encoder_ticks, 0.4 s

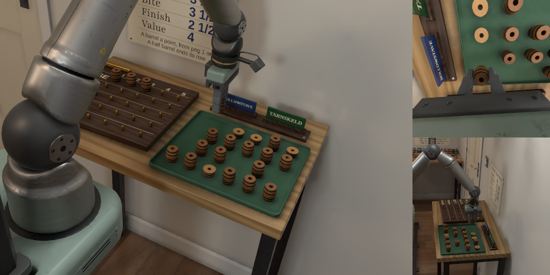R joints 13 33 1 105 -1 42 -103, 538 -103 939, 0 0 -100, -100 -4 0, 28. Torso joints 557. Base. Camera -352 -443 1526, 75 31 -59, 44 -89 9
2192,2425,2063,3242,2034,2523,876,28,557,0,0,2048

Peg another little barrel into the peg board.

2092,2413,2074,3218,2026,2561,990,0,557,0,0,2048
